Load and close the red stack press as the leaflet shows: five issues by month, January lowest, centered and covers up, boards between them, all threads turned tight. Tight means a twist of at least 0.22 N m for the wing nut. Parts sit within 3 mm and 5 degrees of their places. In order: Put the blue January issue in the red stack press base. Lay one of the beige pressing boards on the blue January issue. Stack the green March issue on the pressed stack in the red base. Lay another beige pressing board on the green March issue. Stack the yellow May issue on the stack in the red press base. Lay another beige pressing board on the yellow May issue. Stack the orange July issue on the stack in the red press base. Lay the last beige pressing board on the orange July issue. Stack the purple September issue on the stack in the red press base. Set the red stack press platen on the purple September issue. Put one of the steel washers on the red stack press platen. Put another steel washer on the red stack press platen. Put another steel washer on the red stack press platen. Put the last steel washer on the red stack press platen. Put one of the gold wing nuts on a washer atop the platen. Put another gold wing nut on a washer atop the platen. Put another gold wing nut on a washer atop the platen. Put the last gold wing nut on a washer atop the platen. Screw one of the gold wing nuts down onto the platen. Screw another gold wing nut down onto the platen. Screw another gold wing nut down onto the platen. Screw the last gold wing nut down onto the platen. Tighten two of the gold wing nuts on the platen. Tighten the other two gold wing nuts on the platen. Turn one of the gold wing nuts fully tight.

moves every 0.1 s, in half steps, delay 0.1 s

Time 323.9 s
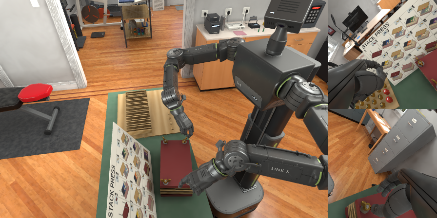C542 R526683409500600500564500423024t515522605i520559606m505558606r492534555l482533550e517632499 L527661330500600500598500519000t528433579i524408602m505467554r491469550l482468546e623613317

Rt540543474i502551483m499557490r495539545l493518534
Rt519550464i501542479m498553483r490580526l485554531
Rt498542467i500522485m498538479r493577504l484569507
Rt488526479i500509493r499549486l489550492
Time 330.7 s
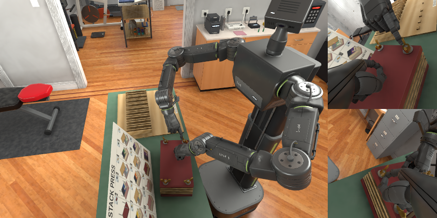C542 R512695422494599509550511414000t528565579i523595601m505534553r492532550l482532546e519634507 L522699384506600497587493450000t528434580i525407601m505467554r492469550l481468546e592627327

R540500484i502497501 L504512499
R527500473e495498474 Li499505503
R516500470i503500500
R505500475i503501500 Li499506503
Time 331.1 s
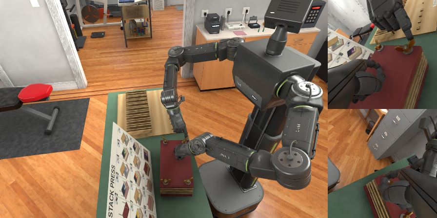C542 R519695421494599509550511414000t528565579i522588604m505534553r492532550l482532546e519634507 L522699384506600497587493450000t528434580i524407601m505467554r492469550l481468546e592627327

R500500481i503502499 Li499508503
R496500498i502503499
R496500512i500504498
R498500516i500505498 Li499507502
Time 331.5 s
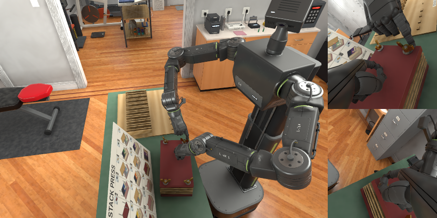C542 R519695418494599509550511414000t528565579i526586604m505534553r492532550l482532546e518634504 L522699384506600497587493450000t528434580i524408602m505467554r492469550l481468546e592627327

Ri499505498
Ri499503499 Li499507502
hold
hold
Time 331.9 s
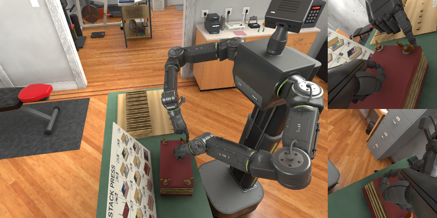C542 R519695420494599509550511414000t528565579i525592602m505534553r492532550l482532546e519634506 L522699384506600497587493450000t528434580i524407602m505467554r492469550l481468546e592627327

R502500492
R502500482
R500500471
R494500466
R479500464
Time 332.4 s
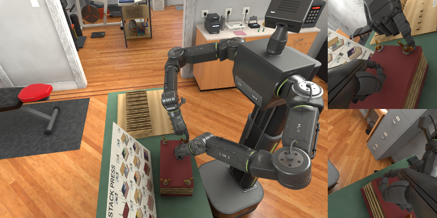C542 R519695418494599509550511414000t528565579i525590603m505534553r492532550l482532546e518634504 L522699384506600497587493450000t528434580i524408602m505467554r492469550l481468546e592627327

R463500472i498503499 Li500507502
R450500492
R449500517i497502500
R462500541i497500500 Li500508503
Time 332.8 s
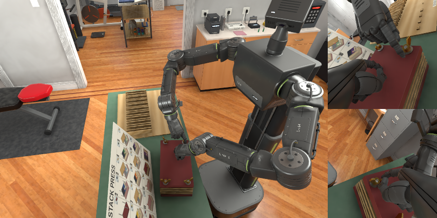C542 R514695413495599509551511414000t528565579i525594601m505534553r492532550l482532546e518635498 L522699384506600497587493450000t528434580i524407602m505467554r492469550l481468546e592627327

R484500556i498498501e502492544
R513500556i500497501e504490550 Li499509503
R535500546i500496502
R551502524i501495502
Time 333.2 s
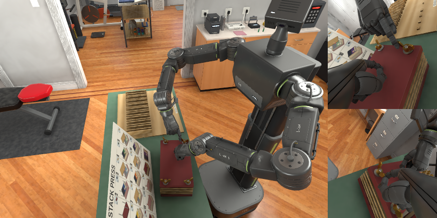C542 R510695420494599509550511414000t528565579i522596601m505534553r492532550l482532546e518634505 L522699384506600497587493450000t528434580i525407602m505467554r492469550l481468546e592627327

R555502500 Li499508503
R547502474i502497501
R533500455i503500500
R508500447i503501499 Li499508502
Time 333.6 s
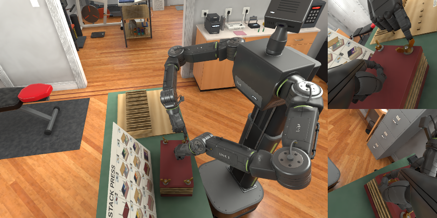C542 R519695422494599509550511414000t528565579i521589603m505534553r492532550l482532546e519634508 L522699384506600497587493451000t528434580i524408602m505467554r492469550l481468546e592627327

R484500446i504503499 Li499507502
R460500461i502504499
R447500482i500505499
R447500511i500505498e499496498
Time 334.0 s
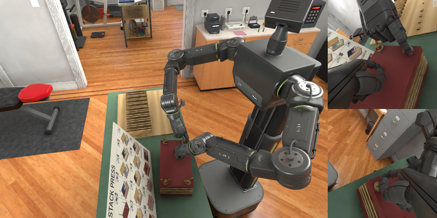C542 R518695414495599509551511414000t528565579i527588603m505534553r492532550l482532546e518635499 L522699384506600497587493450000t528434580i524408602m505467554r492469550l481468546e592627327

R456502536i499503498e500494522
R476500551i499502499e502492539 Li499509502
R499500558i498499500
R526500547i497497502
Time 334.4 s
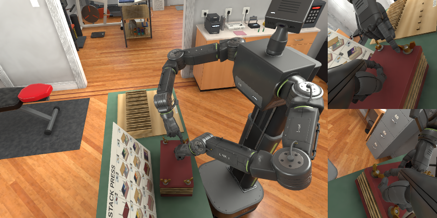C542 R510696417494599509550511414000t528565579i527597600m505534553r492532550l482532546e518635502 L522699384506600497587493450000t528434580i524407602m505467554r492469550l481468546e592627327

R546500534i498495502 Li499509503
R555500507i500495502 Li499510503
R554502484i501496502
R539500460i502499501 Li499510503
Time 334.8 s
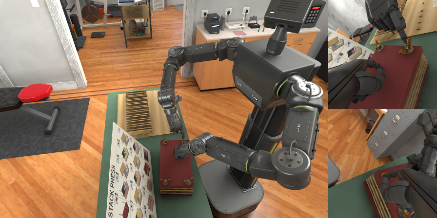C542 R516696423494599509550511414000t528565579i521592602m505534553r492532550l482532546e519634509 L522699384506600497587493450000t528434580i524408601m505467554r492469550l481468546e592627327

R518500447i502501500 Li499510503
R491500446i503502499
R468500454i502503499
R451500477i501504499
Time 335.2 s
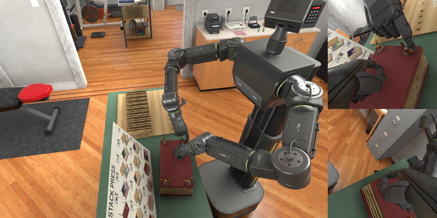C542 R520696416494599509550511414000t528565579i524587604m505534553r492532550l482532546e518635502 L522699384506600497587493451000t528434580i524408602m505467554r492469550l481468546e592627327

R445500500i500506498e498494489
R453502526i499504498 Li499510504
R467502545i498503499
R493500555i497500500 Li499509504
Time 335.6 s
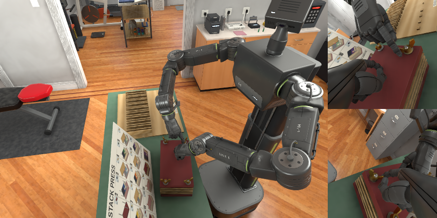C542 R512696414495599509551511414000t528565579i527595601m505534553r492532550l482532546e518635499 L522699384506600497587493450000t528434580i525408602m505467554r492469550l481468546e592627327

R516500554
R540500539i499498501 Li499508503
R553502518i500497501 Li498509503
R554502491i501496502 Li498508502
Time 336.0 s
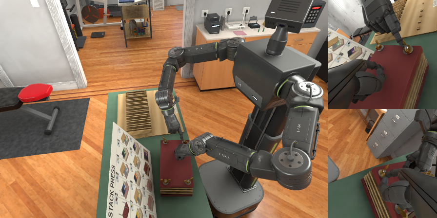C542 R513696422494599509550511414000t528565579i522598600m505534553r492532550l482532546e519634507 L522699384506600497587493450000t528434580i525408603m505467554r492469550l481468546e592627327

R549502468i505495502
R528500451i505498501 Li499507502
R506500443 Li499508502
R483500452i503503499 Li500507502
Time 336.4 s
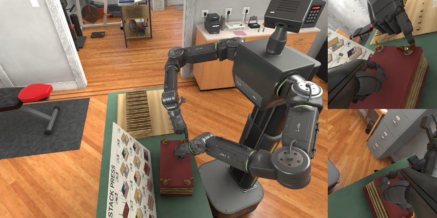C542 R520696419494599509550511414000t528565579i523586604m505534553r492532550l482532546e519635505 L522699384506600497587493450000t528434580i523409603m505467554r492469550l481468546e592627327

R468500466i501505498e495498460
R463500484i500506498
R463500498i497507498 Li500508502
R471500507i496506498
